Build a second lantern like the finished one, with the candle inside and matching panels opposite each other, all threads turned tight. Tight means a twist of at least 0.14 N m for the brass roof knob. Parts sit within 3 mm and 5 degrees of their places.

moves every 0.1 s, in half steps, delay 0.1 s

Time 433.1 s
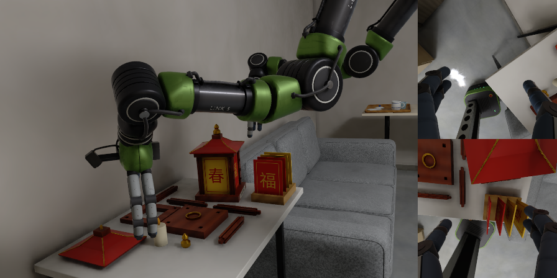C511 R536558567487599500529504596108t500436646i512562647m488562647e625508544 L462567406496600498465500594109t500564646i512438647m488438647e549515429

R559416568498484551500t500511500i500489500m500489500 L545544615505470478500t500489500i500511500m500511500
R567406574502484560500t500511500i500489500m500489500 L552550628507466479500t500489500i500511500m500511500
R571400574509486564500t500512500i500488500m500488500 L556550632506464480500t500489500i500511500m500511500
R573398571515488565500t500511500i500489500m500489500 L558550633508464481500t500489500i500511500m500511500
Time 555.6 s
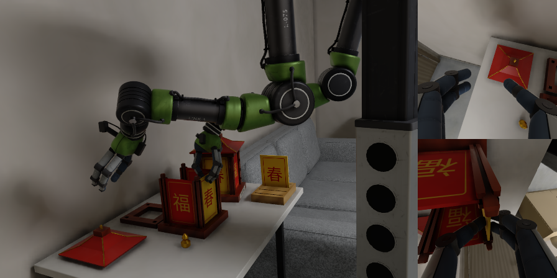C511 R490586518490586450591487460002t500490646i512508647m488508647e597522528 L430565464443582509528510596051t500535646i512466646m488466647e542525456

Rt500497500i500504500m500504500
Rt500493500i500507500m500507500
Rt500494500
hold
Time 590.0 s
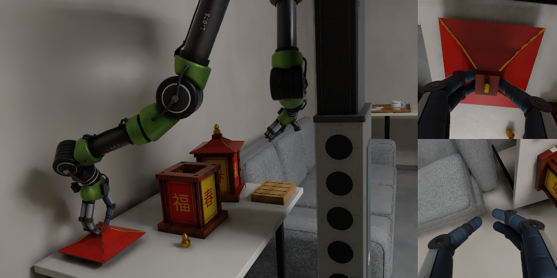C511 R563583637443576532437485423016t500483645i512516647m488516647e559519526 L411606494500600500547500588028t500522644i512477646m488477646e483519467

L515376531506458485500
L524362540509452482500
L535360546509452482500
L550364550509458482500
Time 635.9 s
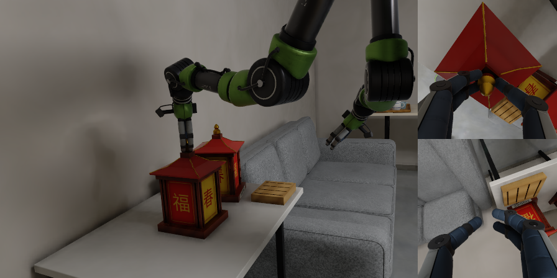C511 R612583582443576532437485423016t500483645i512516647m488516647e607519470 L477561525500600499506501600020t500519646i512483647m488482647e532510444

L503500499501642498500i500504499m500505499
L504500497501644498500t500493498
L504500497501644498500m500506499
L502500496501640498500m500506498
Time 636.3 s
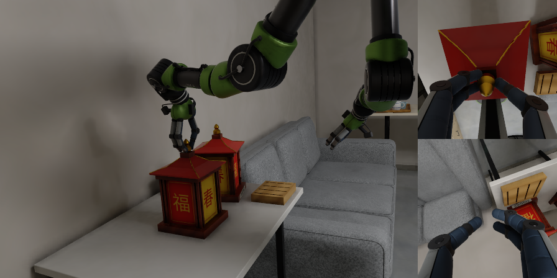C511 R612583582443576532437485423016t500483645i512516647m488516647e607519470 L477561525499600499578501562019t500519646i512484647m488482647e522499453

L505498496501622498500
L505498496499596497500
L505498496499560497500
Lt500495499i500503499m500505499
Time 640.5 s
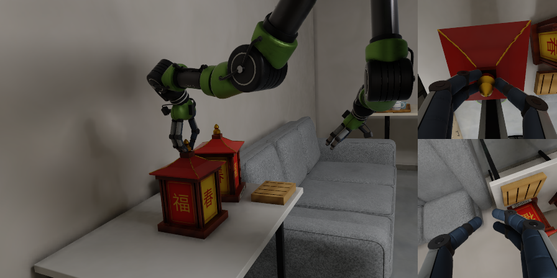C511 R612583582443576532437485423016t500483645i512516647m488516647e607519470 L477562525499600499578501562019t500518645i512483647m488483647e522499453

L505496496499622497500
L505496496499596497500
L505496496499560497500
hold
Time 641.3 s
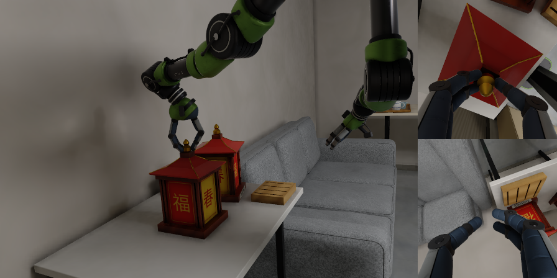C511 R612583582443576532437485423016t500483645i512516647m488516647e607519470 L477561525500600499600500491019t500518645i512483647m488483647e515485463

L501496498500484500500t500497499i500502499m500502499
L501496498500466500500t500499500i500501500m500501500
L501496498502432501500t500502500i500498500m500499500
L501496498502406501500t500503500i500497500m500497500
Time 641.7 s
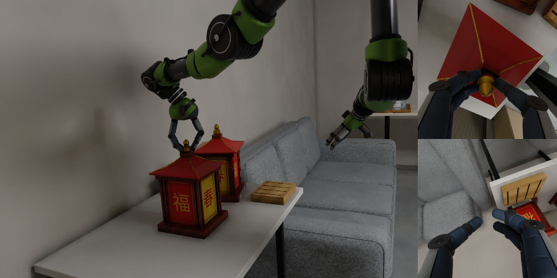C511 R612583582443576532437485423016t500483645i512516647m488516647e607519470 L477561525500600499600500503020t500519646i512483647m488482647e517489461

L502498496502388501500i500497500
L501498498503382499500m500498500
L501498498503380499500
L501498498503378499500i500499500m500499500
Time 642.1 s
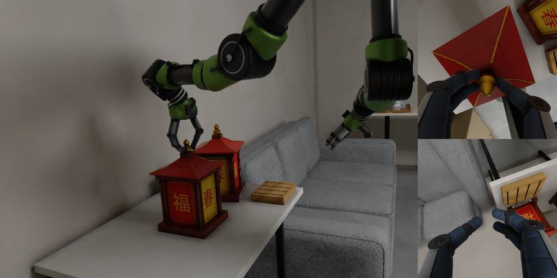C511 R612583582443576532437485423016t500483645i512516647m488516647e607519470 L477561525500600500578501562025t500522645i512480647m488479647e524502450

L503498499501378498500
L503498499500378500500
L501498498502380501500
L501498498502382501500
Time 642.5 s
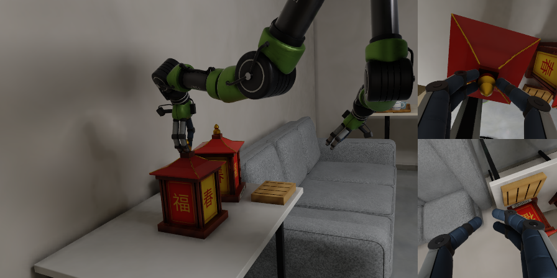C511 R612583582443576532437485423016t500483645i512516647m488516647e607519470 L476561525500600499517501598026t500522645i512479647m488479647e533511444

L501498498502398501500
L502498501502418501500t500501500
L502498501502448501500
hold
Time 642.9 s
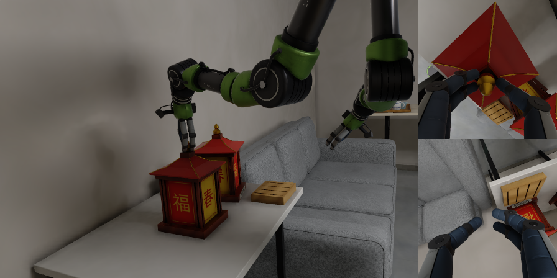C511 R612583582443576532437485423016t500483645i512516647m488516647e608519470 L476561525500600500461500592027t500522645i512479647m488479647e538513442

L501498498
hold
hold
hold
L502500496500502500500t500496500i500505500m500505500
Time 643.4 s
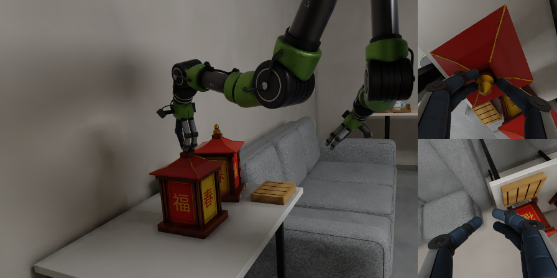C511 R612583582443576532437485423016t500483645i512516647m488516647e608519470 L476561525500600501455500589027t500523646i512479647m488478647e538513442

L502500496500504500500t500495500m500506500
L502498496500508500500t500495500i500505500m500503500
L501498498500512500500t500498500m500500499
L500498500500526500500t500497499i500503499m500504499
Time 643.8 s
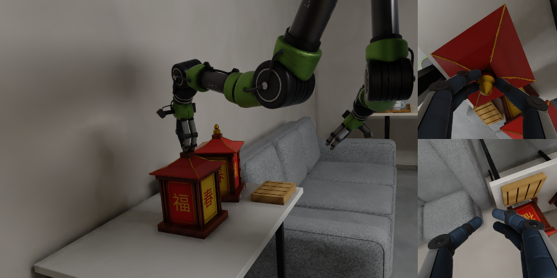C511 R612583582443576532437485423016t500483645i512516647m488516647e608519470 L476561525500600500458500591021t500520646i512482647m488481647e538513442

L501500498500542500500t500495498i500504498m500506498
L503500499500578500500t500496499m500505499
L504500497500610500500t500497499i500503499
L504498497500632500500
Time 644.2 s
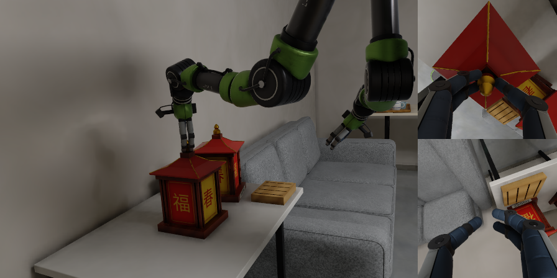C511 R612583582443576532437485423016t500483645i512516647m488516647e608519470 L477561525500600499496501600020t500519646i512483647m488482647e534512443

L504498497500640500500
L501500498501642498500t500496498
L503500499501644498500
L501498498501644498500t500496499m500503499
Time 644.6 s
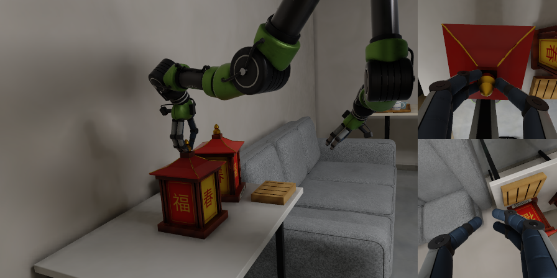C511 R612583582443576532437485423016t500483645i512516647m488516647e607519470 L477561525499600499571501570020t500519645i512483647m488482647e524503450

L502498496501640498500
L502498496501622498500t500495499m500504499
L505498496499596497500t500494498i500503499
L505498496499560497500
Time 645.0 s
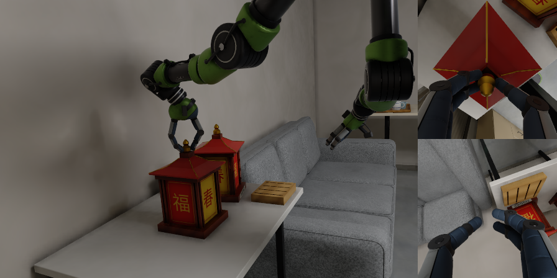C511 R612583582443576532437485423016t500483645i512516647m488516647e607519470 L477561525500600500600500504020t500519645i512483647m488482647e516489461

L502498496500530500500t500496499i500502499m500503499
L502498496
hold
hold
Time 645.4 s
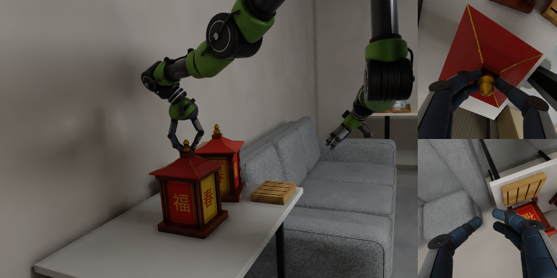C511 R612583582443576532437485423016t500483645i512516647m488516647e607519470 L477561525500600500600500491020t500519645i512483646m488482647e515486463

hold
L501498498500484500500t500498500i500501500m500502500
L501498498500464500500t500501500i500501500m500501500
L501498498500432500500t500502500i500498500m500499500
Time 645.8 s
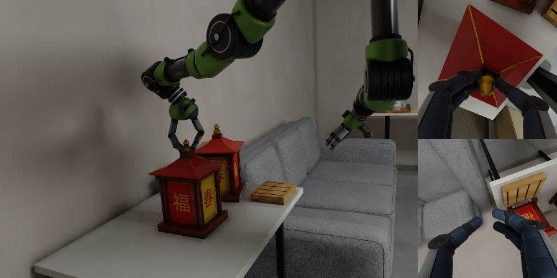C511 R612583582443576532437485423016t500483645i512516647m488516647e607519470 L477561525500600499600500499021t500520646i512483646m488481647e516487462

L500498496500406500500t500503500i500497500m500497500
L502498496502388501500i500496500
L501498498502382501500
L503498499503380499500
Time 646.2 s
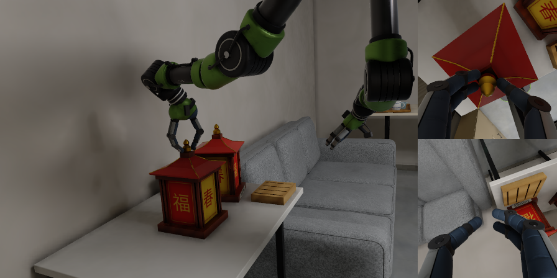C511 R611583582443576532437485423016t500483645i512516647m488516647e607519470 L477561525499600499583501555027t500523646i512480646m488479647e522499453

L503498499503378499500i500499500m500499500
L503498499503378499500i500499500
L501498498502378501500
L501498498502380501500
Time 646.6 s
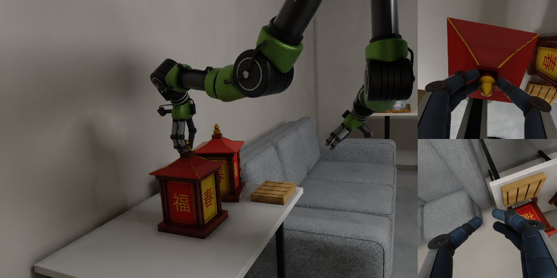C511 R612583582443576532437485423016t500483645i512516647m488516647e607519470 L476561525500600499526501597028t500523646i512479647m488478647e530509445

L501498498502382501500
L501498498502398501500
L502498501502418501500
L502498501502448501500
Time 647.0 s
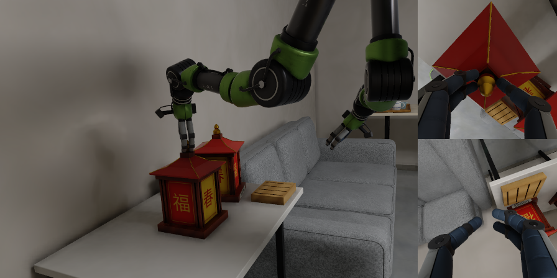C511 R612583582443576532437485423016t500483645i512516647m488516647e608519470 L476561525500600500465500594028t500523646i512478647m488478647e537513442

hold
hold
hold
hold
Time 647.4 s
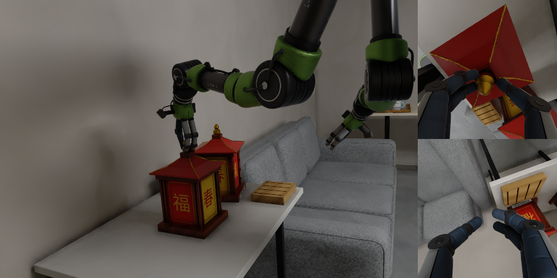C511 R612583582443576532437485423016t500483645i512516647m488516647e608519470 L476561525500600500454500589028t500523646i512478647m488478647e538513442

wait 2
Lt500495500i500505500m500506499
hold
Lt500495500i500505500m500506500
Lt500499500i500501500m500501500
Lt500491497i500507498m500507498
Lt500483493i500514495m500513495
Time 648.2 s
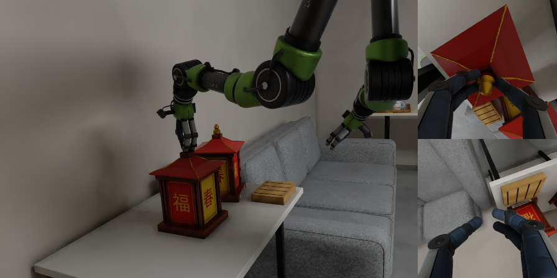C511 R612583582443576532437485423016t500483645i512516647m488516647e608519470 L476561525500600500454500589020t500519646i512481647m488482647e538513442

Lt500477488i500519492m500518492
Lt500478489
Lt500478490i500519493m500518493
hold
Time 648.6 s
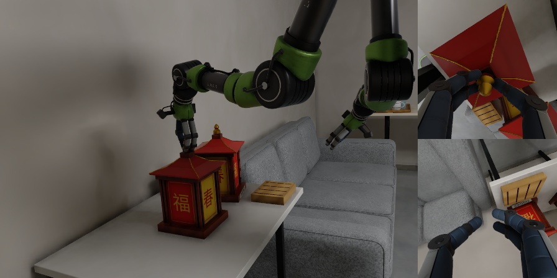C511 R612583582443576532437485423016t500483645i512516647m488516647e608519470 L476561525500600500455500589017t500517644i512483646m488483646e538513442

hold
L502496496500514500500
L502496496500528500500
L501496498500538500500
L501496498502542501500
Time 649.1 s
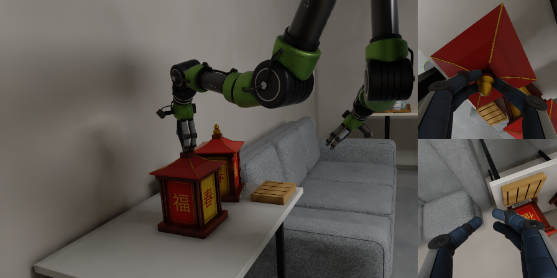C511 R612583582443576532437485423016t500483645i512516647m488516647e607519470 L476561525500600499466501594017t500517644i512483646m488483646e537513442

L503496499502544501500
L503496499502544501500
L501496498500544500500
L501496498500542500500
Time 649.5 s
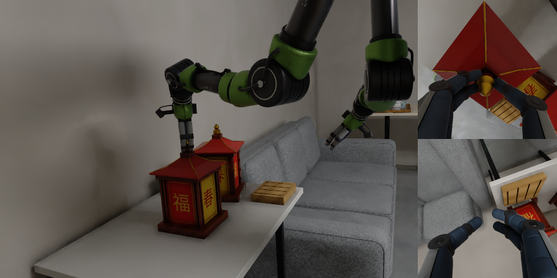C511 R612583582443576532437485423016t500483645i512516647m488516647e607519470 L476561525500600500491500600017t500517644i512483646m488483646e535512442

L502498496501542498500
L504498497501542498500
L502496496501544498500
L502496496500542500500
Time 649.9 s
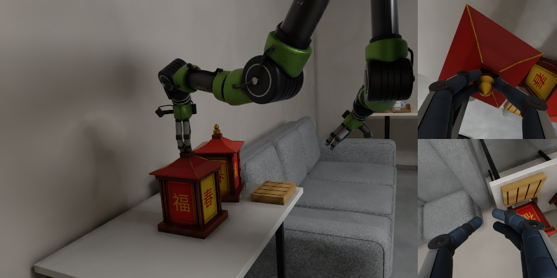C511 R612583582443576532437485423016t500483645i512516647m488516647e607519470 L477561525500600500517500599017t500517644i512483646m488483646e532510444

L502496496502536501500
L503498499502528501500
L501498498500518500500
hold
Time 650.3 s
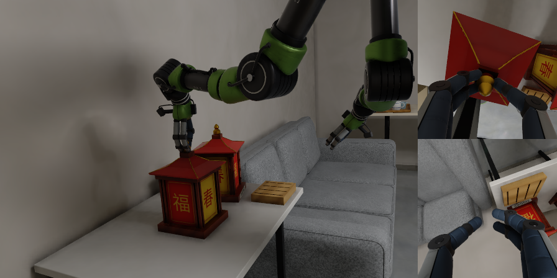C511 R612583582443576532437485423016t500483645i512516647m488516647e607519470 L477561525500600500534500594016t500517644i512483646m488483646e530508445

hold
hold
L501496498503512499500
L504496497503524499500
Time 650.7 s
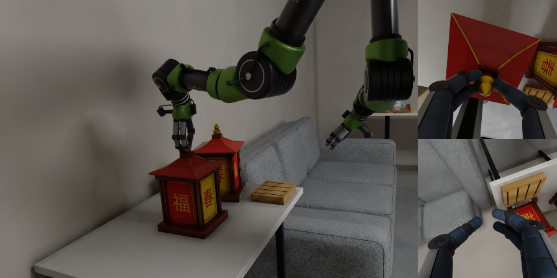C511 R612583582443576532437485423016t500483645i512516647m488516647e607519470 L477561525500600499537501593016t500517644i512483646m488483646e529508446

L504496497503532499500
L503498499503532499500
L501498498500528500500
L501498498500524500500
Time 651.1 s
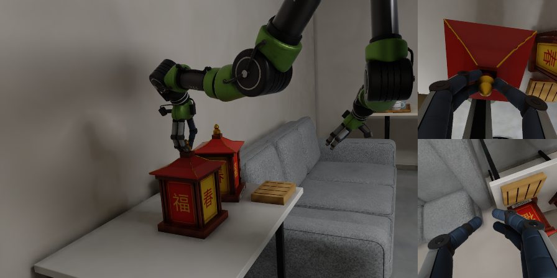C511 R611583582443576532437485423016t500483645i512516647m488516647e607519470 L477561525500600500553500585016t500517644i512483646m488483646e527506447

hold
hold
hold
hold
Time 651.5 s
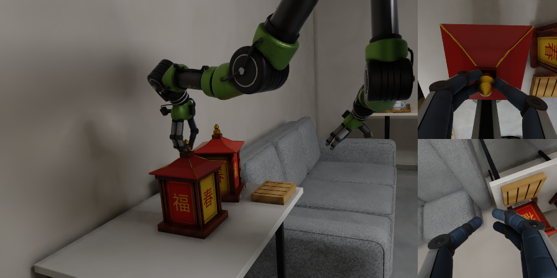C511 R612583582443576532437485423016t500483645i512516647m488516647e607519470 L477561525500600500558500582018t500518645i512483647m488483646e526505448

Lt500489496i500509497m500509497
Lt500499500i500501500m500501500
Lt500501500i500499500m500499500
Lt500502500i500497500m500497500
Lt500503500i500496500m500496500
Lt500508500i500491500m500492500
Lt500509500m500492500
